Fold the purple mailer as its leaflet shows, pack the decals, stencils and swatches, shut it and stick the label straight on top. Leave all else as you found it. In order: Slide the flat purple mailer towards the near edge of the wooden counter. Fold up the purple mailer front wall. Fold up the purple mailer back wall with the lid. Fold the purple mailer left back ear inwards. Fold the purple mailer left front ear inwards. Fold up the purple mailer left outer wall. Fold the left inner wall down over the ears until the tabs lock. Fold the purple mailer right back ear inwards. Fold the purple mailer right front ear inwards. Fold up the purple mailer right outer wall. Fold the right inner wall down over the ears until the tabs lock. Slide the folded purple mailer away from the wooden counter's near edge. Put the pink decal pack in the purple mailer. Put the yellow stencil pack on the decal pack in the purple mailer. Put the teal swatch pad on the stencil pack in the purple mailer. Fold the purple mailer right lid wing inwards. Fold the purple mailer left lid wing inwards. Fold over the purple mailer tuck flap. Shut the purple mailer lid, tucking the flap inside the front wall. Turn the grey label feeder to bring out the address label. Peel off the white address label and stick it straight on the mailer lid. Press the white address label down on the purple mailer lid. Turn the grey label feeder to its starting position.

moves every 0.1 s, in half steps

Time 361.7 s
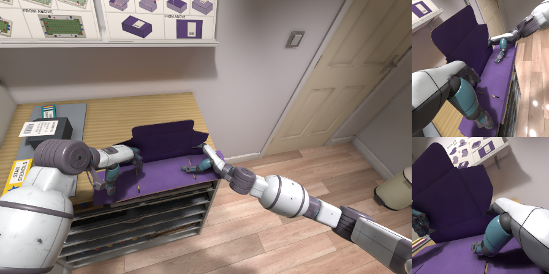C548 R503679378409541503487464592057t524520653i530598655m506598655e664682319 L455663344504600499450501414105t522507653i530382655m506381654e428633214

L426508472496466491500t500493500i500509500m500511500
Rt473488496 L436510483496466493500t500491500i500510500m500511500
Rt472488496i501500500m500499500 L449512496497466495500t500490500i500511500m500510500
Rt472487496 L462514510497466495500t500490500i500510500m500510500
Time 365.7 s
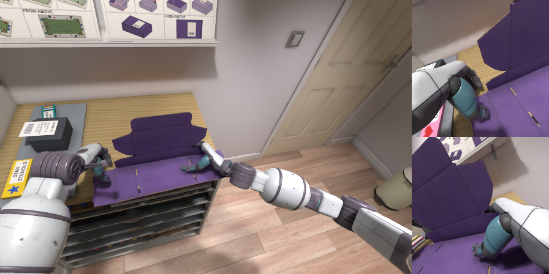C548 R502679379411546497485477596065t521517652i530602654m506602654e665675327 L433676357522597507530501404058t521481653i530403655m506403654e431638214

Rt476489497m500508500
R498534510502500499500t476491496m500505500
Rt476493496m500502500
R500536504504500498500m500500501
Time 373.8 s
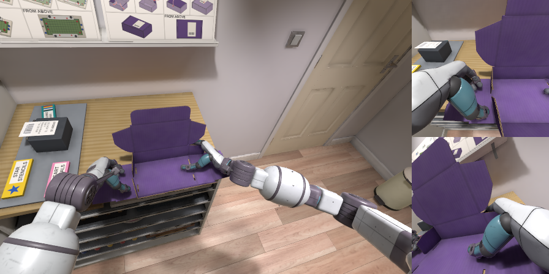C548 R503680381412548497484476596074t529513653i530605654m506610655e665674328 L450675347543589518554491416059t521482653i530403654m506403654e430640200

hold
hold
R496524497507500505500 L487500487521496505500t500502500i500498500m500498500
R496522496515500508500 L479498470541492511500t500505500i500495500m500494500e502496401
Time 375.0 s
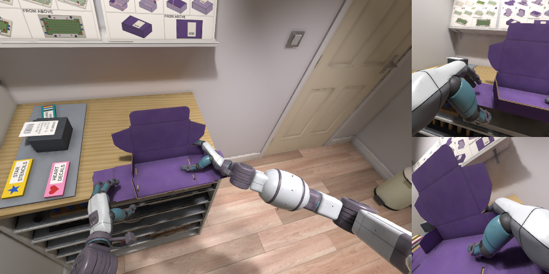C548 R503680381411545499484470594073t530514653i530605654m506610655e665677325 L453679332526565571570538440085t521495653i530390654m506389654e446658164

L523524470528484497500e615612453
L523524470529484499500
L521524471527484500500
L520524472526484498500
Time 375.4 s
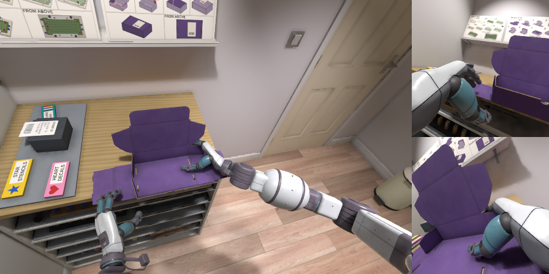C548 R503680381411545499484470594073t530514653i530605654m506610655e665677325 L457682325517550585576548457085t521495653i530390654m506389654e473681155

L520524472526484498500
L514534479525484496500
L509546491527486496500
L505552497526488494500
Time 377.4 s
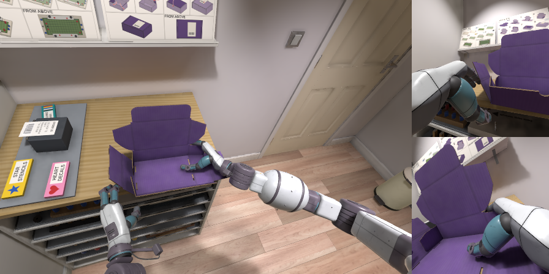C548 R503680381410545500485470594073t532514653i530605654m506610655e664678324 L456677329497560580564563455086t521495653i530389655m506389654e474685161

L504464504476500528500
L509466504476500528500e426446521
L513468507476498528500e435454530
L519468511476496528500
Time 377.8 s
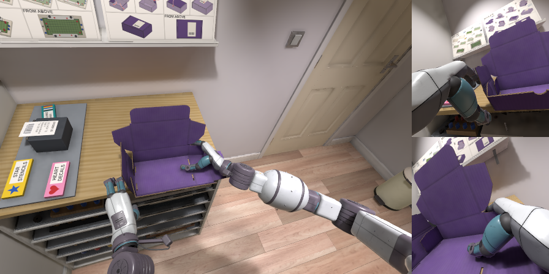C548 R502680381411545500485470594073t531514653i530605654m506610655e664678324 L458670330482571568551566445086t521495653i530388655m506389654e459674166

L523470511476496528500
L526470512476496528500i500500499
L527480513482492522500
L530492516493488517500i500501500e519532555
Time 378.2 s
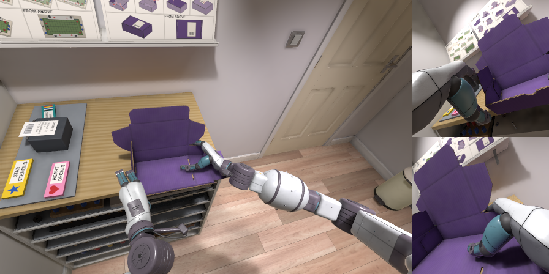C548 R502680381411545501485470594073t531514653i530605654m506610655e664678324 L463664331466575556542566438086t521495653i530389654m506389654e455673178

L524500521498490510500
L507502528
L494502532
L489504532500500500500
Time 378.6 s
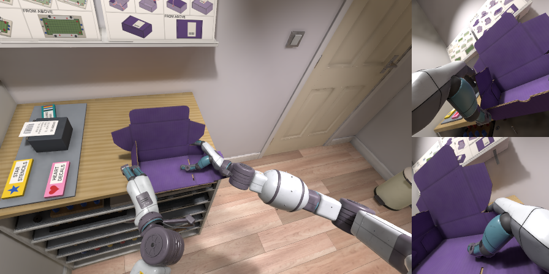C548 R502680381411545501485469594073t531514653i530605654m506610655e664678324 L464664337461574555543567439086t521495653i530389654m506389654e458678186

L490502534
L490502534500502500500
L494504528496508504500t501499500
L503504519491516513500e468468503
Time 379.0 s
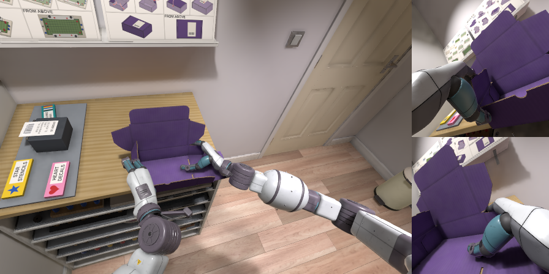C548 R502680381411545501485469594073t531514653i530605654m506610655e664678324 L463664342462574555538567436087t521496653i529389654m506389654e458678191

L509506513487522518500t501498500
L511506513484524517500
L513510513480524514500
L512512514477524512500
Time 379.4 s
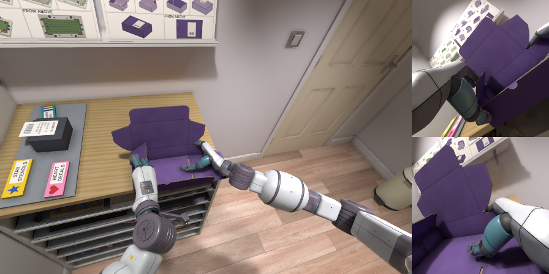C548 R502680381411545501485469594073t531514653i530605654m506610655e664678324 L466665344461576551518561423086t521495653i529390654m506389654e449669192

L509512513476524510500i502499500
L508514512475522508500t501498500
L506516513474518502500
L502518513472516494500
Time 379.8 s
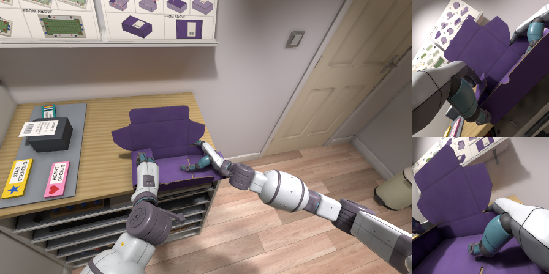C548 R502680381411545501486469594073t531514653i530605654m506610655e664678324 L468668346464583542504546412086t521495653i530388654m506389654e441660196

L500518513470514488500
L497518513469514487500
L499516503474514488500i501502501
L500510487483516493500
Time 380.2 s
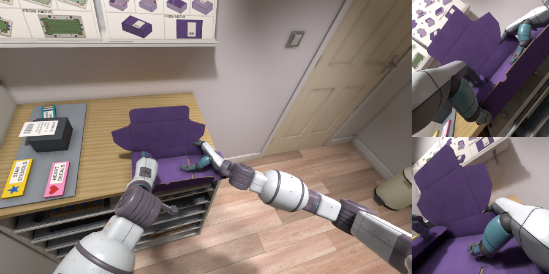C548 R502680381411545501485469594073t531514653i530605654m506610655e664678324 L469670346474592529497529404086t522494653i531389655m505387654e436651202

L500508482490512494500i499501500
L497508490496506496500t499501500m501504500e490482489
Lm501506500
Lm501507501
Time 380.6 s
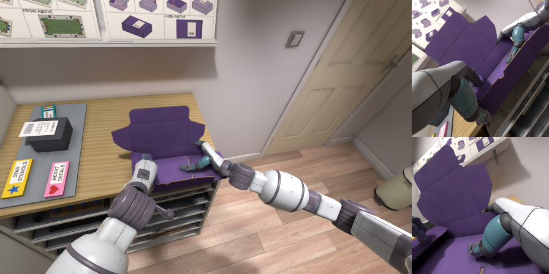C548 R502680381411545501485469594073t531514653i530605654m506610655e664678324 L469671344476593528492527404087t521494653i530390655m506385654e434648200

Lm500508501
hold
Lm500508500
hold
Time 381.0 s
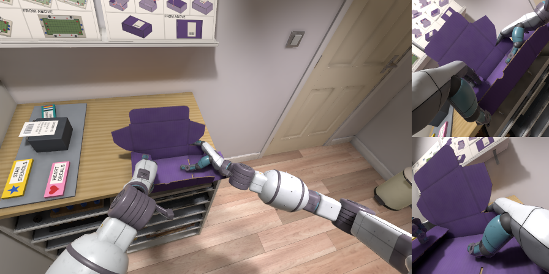C548 R502680381411545501485469594073t531514653i530605654m506610655e664678324 L469671344477593528492527404086t521495653i530390655m506388655e434648200

Lm500507500
Lm500507500
hold
hold
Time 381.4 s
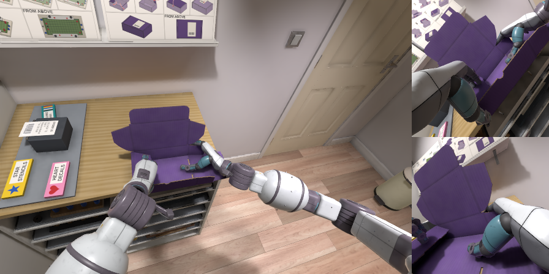C548 R502680381411545501485469594073t531514653i530605654m506610655e664678324 L469671344477593528492527404085t521495653i530390655m506390655e434647200

Lm500505499
hold
hold
hold
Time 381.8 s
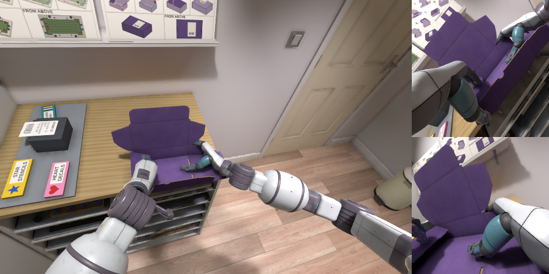C548 R502680381411545501485469594073t531514653i530605654m506610655e664678324 L469671344477593528492527404084t521495653i530390655m506391654e434647200

Lm500503500
Lm501502500
L496506500497508499500t500497500i500502500m500504500
L485506496496530497500t500493500i500506500m500507500
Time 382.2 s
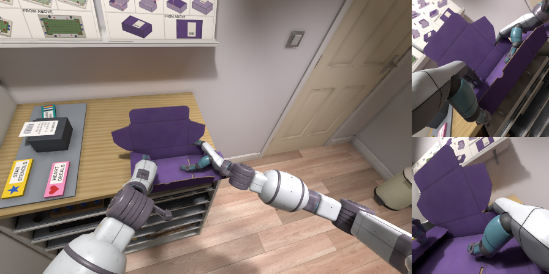C548 R502680381411545501485469594073t531514653i530605654m506610655e664678324 L469671344478593528487526404081t521493653i530391655m506393654e433647200

L477504494496548493500t500490500i500509500m500510500
L475504486496552488500t500489500i500510500m500512500
L477502485496548487500t500489500i500510500m500512500e484464481
L478502491492548488500t500490500i500510500m500511500e496492504
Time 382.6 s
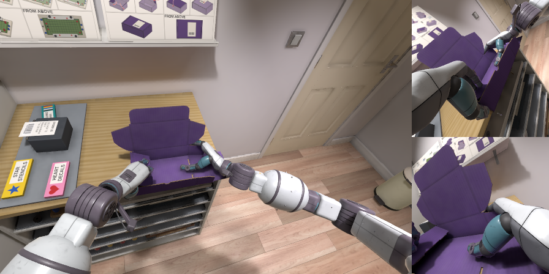C548 R502680381411545501485469594073t531514653i530605654m506610655e664678324 L466671342493595531457525413060t521481653i530402655m506400655e428636194

L479506499487550488500t500499500i500501500m500500499e501504529
L480508510486550489500t500502500
L482508522483550488500m500498500
L484508535482548491500
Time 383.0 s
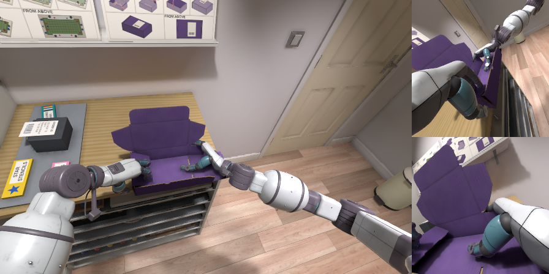C548 R502680381411545501485469594072t531515653i530605654m506610655e664678324 L463671343513597520426523436058t521480653i530404655m506400654e429637205

L486510543480546496500
L491512545483544506500
L496512545487542513500
L495514543489536519500e519472600
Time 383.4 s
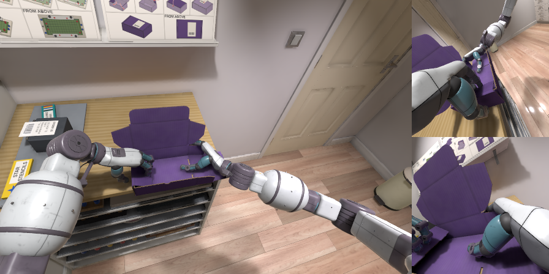C548 R502680381411545501485469594073t531514653i530605654m506610655e664678324 L462672350514599508410516459059t521480653i530403655m506400654e434637229

L494516541490528521500
L494516532491520518500
L495514521494512514500t500495500i500505500m500505500
L496508511496506511500
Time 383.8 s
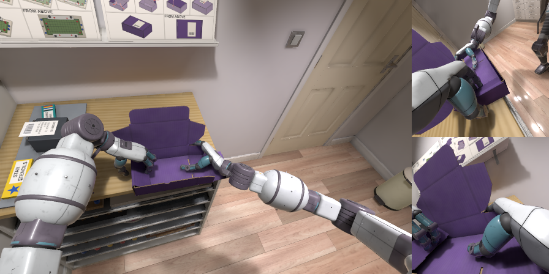C548 R502680381411545501485469594073t531514653i530605654m506610655e664678324 L460675357501600501403501474055t521478653i530404655m506402654e437632243

Li500506500m500504500
L497504504t500496499i500506499m500504499
Lm500504499
Lt500497500i499505500
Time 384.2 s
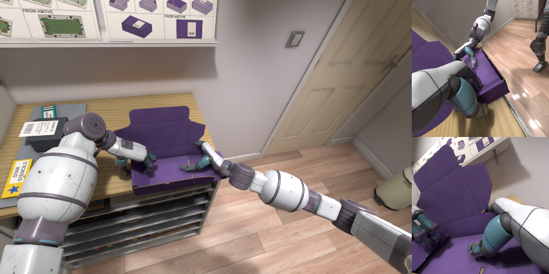C548 R502680381411545501485469594073t531514653i530605654m506610655e664678324 L460675357500600500403500475047t522473652i530407654m506406654e437632245

L496510500i499505500m500503500
L493524499t500498500
L491532500t500497500i500505499m500503500
L492532502i500504499m500503500
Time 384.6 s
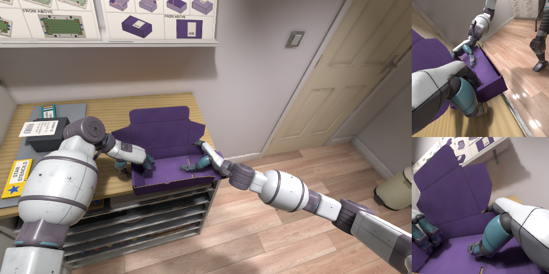C548 R502680381411545501485469594073t531514653i530605654m506610655e664678324 L459679357500600500403500475041t522471653i529411654m506409654e438633244

L494524501t500498500i500504500
L496514502t500498500i500504500m500502500
L496506502t500497499i500504500m500502500
L496502502t500495499i500505499m500503500
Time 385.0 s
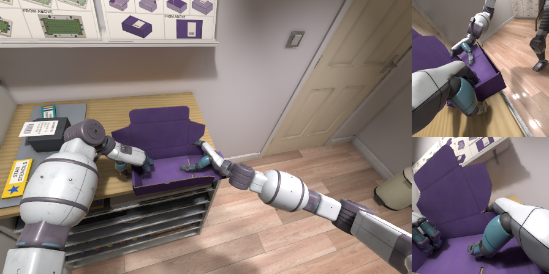C548 R502680381411545501485469594073t531514653i530605654m506610655e664678324 L459681357500600500403500475034t522467652i530414654m506412654e438634244

L494500501t500495499i500505499m500503500
L494498501t500495499i500506499m500503500
L494498501t500495500i500507499m500503500
L494498501t500496499i500508498m500504499
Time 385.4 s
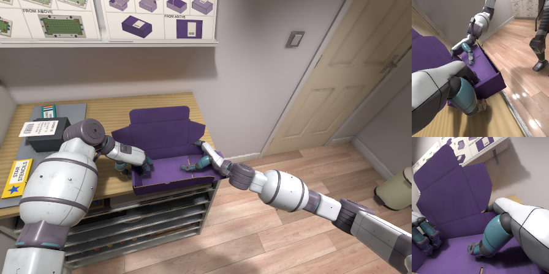C548 R502680381411545501485469594073t531514653i530605654m506610655e664678324 L459681357500600500403500475028t522462651i530414654m506414654e438634244

L494498501t500495499i500510498m500505499
L494496501t500495499i500510498m500506499
Lt500495499i500510498
L494498501t500494499i500511498m500506499
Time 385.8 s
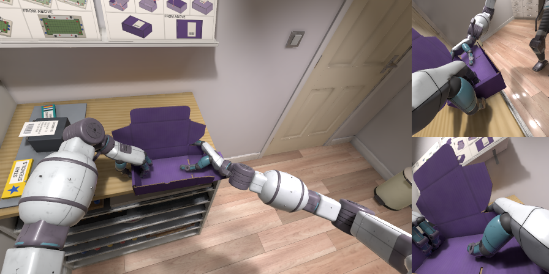C548 R502680381411545501486470594073t532514653i530605654m506610655e664678324 L459680357500600500403500475022t522458651i530417654m506416655e438634244

L494498501t501493498i500512497m500506498
Lt501492498i500513497m500507498
L495498503t501491498i499513497
L496496502t501490497m500506498
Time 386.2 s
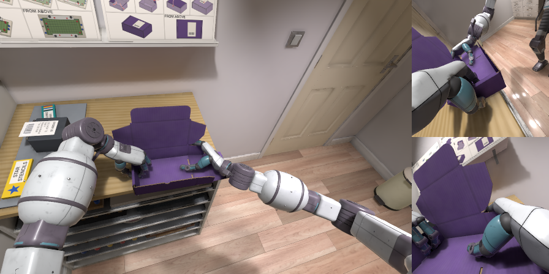C548 R502680381410545501486470594073t532514653i530605654m506610655e664678324 L458680357500600500403500475016t522456651i530421654m506419654e438634244

Lt501489497i500512497m500506499
Lt501488496i500512496m500506498
L498498501t501487496i500513496
Lt501486495m501505498
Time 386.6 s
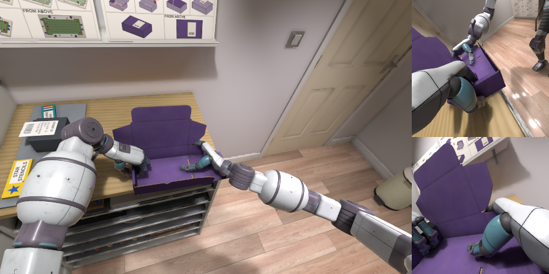C548 R502680381410544500486470594073t532514653i530605654m506610655e664678323 L458679356500600500403500474008t522453650i530426653m506424653e438633244

Lt501486495i500512496
Lt502485495m500503500
Lt502484494i499510497m500504499
Lt502483494i499511497m500505499
L502500504t502481493i499513496m500505498
Lt502480492i500513495m500506498
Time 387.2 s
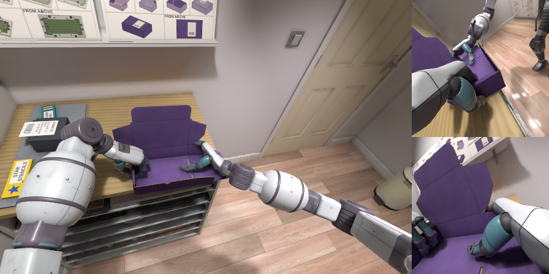C548 R502680381410544500486470594073t532514653i530605654m506610655e664678323 L458679356500600500403500475004t522452651i530428653m506427653e438633244

L502498504t502479492i500514495m500506498
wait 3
L502502504t502482494i499512496
L502506504t501487496i499509497m500504499
L502508504t501491497i500506498m500502499
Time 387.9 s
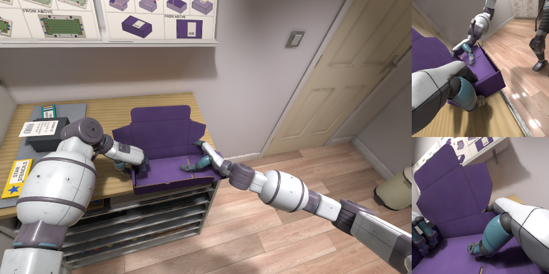C548 R502680381410544500486470594073t532514653i530605654m506610655e664678323 L458679356500600500403500475005t522453652i529428654m506428653e438633244

R497520499502500499500 L502508504t500493497i500504498
L500508504t500494498i500503499m500501499
L500510504t500495499i500502500
L501510502t500496499
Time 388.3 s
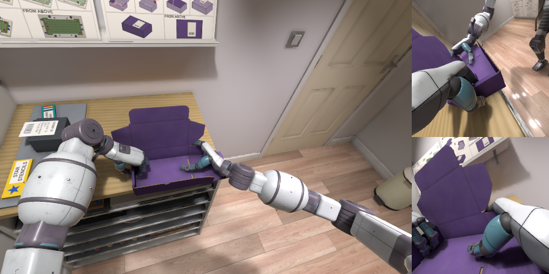C548 R502680381411545501486469594073t531514653i530605654m506610655e664678324 L458681356500600500403500475006t522454652i530428654m506427653e438634244

L501512502
L501516502i500501499m501500500
L502516504t500496499
L500514504
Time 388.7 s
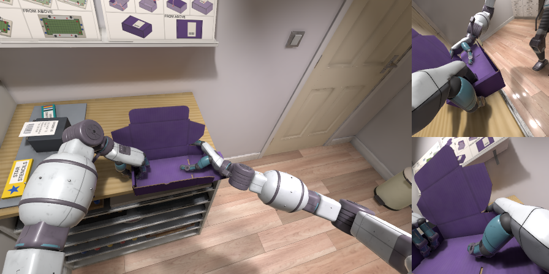C548 R502680381411545501486469594072t531515653i530605654m506610655e664678324 L458682356500600500403500475007t522455652i530428654m506427653e438634244

L499512503t500497499
Lt500496499
hold
Lt500497499
L499508503t500499500i500500501
L499506503t500501500i500499500
L499502503m500499500
L499492503t500501500i500498500m500498500e495490498
L499458503t500501500i500498500m500498500e491476500
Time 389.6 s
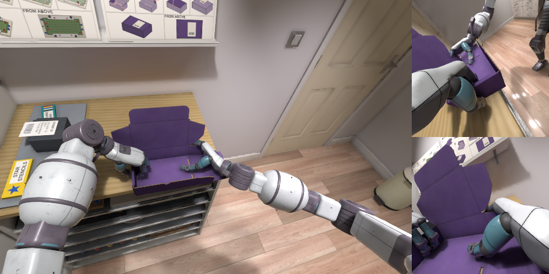C548 R502680381411545501486469594073t531514653i530605654m506610655e664678324 L458682356500600500403500475010t522456652i530427654m506426653e438634244

L499426503t500503500i500497500m500497500e489468501
L496414502t500508500i500493500m500493500e488464504
L490422498499500498500t500508501i500493501m500493501e488466504
L471448501500500496500t500506501i500494501
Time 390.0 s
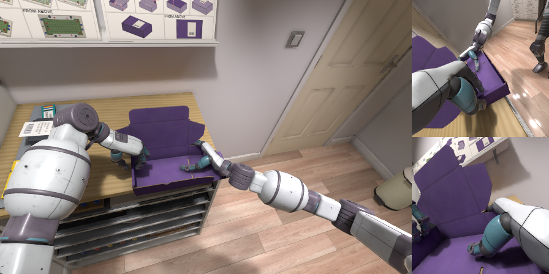C548 R502680381411545501486469594073t531514653i530605654m506610655e664678324 L457664356500600501403500475023t521463652i530420654m506419653e435626244

L459478503501500493500t500504501
L470506502
L487520502m499499500
L499528503
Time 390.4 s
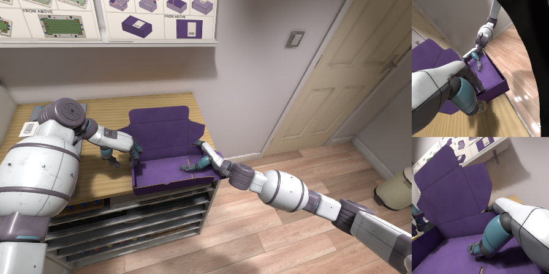C548 R502680381411545501485469594073t531514653i530605654m506610655e664678324 L451662356503600501403503475029t521467653i530417655m506418654e435626245

L499530503
L498530501
L496540502
R499522503 L495550503i500498501
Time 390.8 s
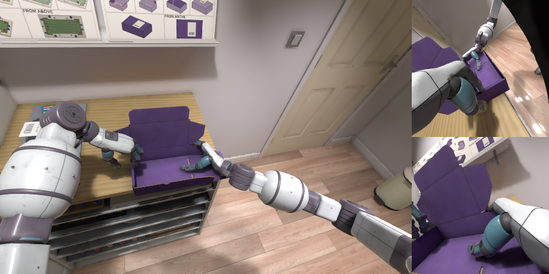C548 R502680381411545501486469594072t530515653i530605654m506610655e664678323 L452664356504600502403505475029t521467653i530419654m505417654e436627245

L494558501
L494558501i500496502m500499501
hold
Li500494503m501498502
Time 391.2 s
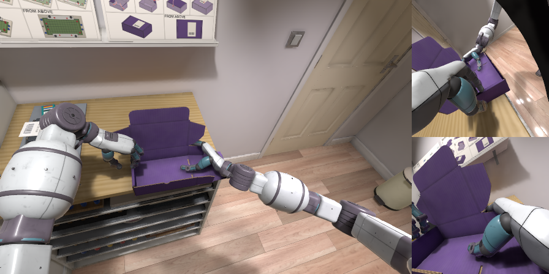C548 R503680380410544501486469594072t531516653i530605654m506610655e664679323 L453665356506600502404507475028t521467653i530420653m505418653e436628245

Li500493503
R496518506t491496500i499498500m500499500 L491552500t500497500i500494503m500499502
R501502506t491500500i499496500m500498500e509494504 L490520498t500494500i500499502m500503501
R505484511501500497500t491503500i500493500m500495500e513478518 L495486498497498508500t500494500i500503502
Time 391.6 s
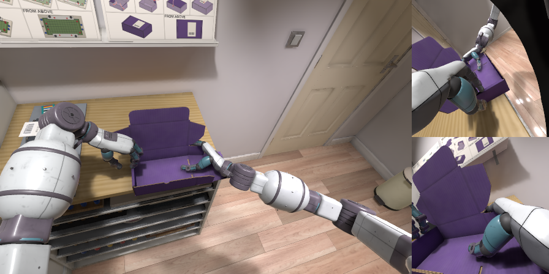C548 R503679381411545501485470594069t528516653i530602654m506608655e665678324 L452664356506600501404506474025t521463653i529419655m506417655e436628245

R508478516502502481500e514444551 L521470505t500495500i500504500m500506500
R515480517501504462500t496505500i500495500m500496500 L552462514499500507500t500496500i500506500m500506500
R528486515498506452500t499506499i500495500m500496499 L581480524t500498499i500503499m500501499e511492526
R539492516497506450500t500499500i500499500m500499500 L591504530498500505500t501491498i500507498m500502499e517502530
